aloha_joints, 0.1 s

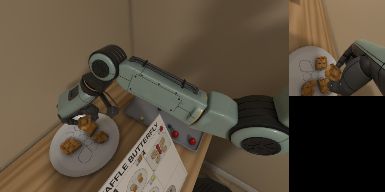R joints -37 21 85 14 -72 -39, 553 419 167, 16 -6 -98, 30 95 -1, 23, tips 20 28 148, 20 86 149, 8 53 78, -13 51 69. Torso joints 839. Base. Camera 217 390 593, 57 -36 -74, -52 -85 2
[-0.642, 0.369, 1.488, 0.245, -1.248, -0.685, 0.20, 0.020, 0.028, 0.148, 0.020, 0.086, 0.149, 0.008, 0.053, 0.078, -0.013, 0.051, 0.069, 0.839, 0.000, 0.000, 0.000]

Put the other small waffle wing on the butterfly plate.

[-0.643, 0.429, 1.329, 0.411, -1.227, -0.962, 0.07, 0.020, 0.032, 0.148, 0.020, 0.082, 0.149, 0.008, 0.053, 0.078, -0.013, 0.051, 0.069, 0.839, 0.000, 0.000, 0.000]
